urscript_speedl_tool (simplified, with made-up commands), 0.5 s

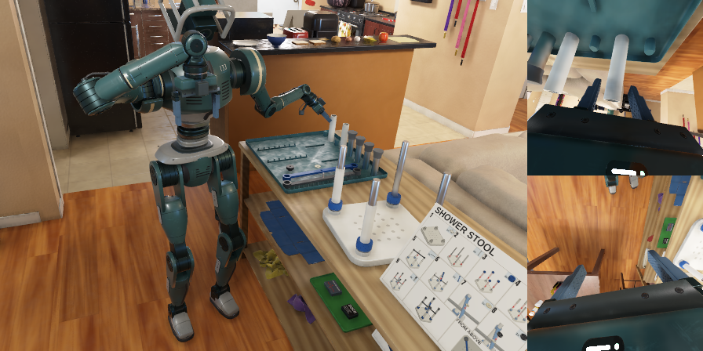R -176 430 1130, 0 100 0, 81 0 58, 110. L 374 773 2087, 70 71 7, -10 0 100, 49. Base. Camera 909, 2 48 88, 100 -4 0

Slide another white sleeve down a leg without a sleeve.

right: speedl(in_tool([0.000, 0.000, 0.000, 0.00, 0.00, 0.00]), a=5)
right: rq_move(0)
left: speedl(in_tool([0.000, 0.002, 0.062, 0.00, 0.00, 0.00]), a=5)
left: rq_move(142)
set_base([0.000, 0.000, 0.000])
